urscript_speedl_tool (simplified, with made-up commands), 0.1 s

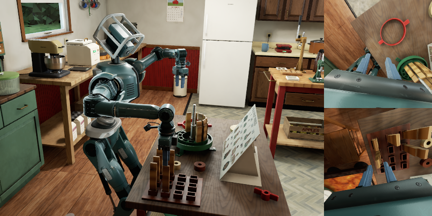R 30 615 1077, 2 100 0, 18 -1 98, 32. L 128 517 1894, 1 100 0, 59 -1 -81, 44. Base. Camera 799, 1 34 94, 100 -2 0

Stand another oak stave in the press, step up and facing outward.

right: speedl(in_tool([0.000, 0.000, 0.010, 0.02, 0.04, 0.00]), a=5)
right: rq_move(180)
left: speedl(in_tool([0.000, 0.000, 0.000, 0.00, 0.00, 0.00]), a=5)
left: rq_move(154)
set_base([0.000, 0.000, 0.00])
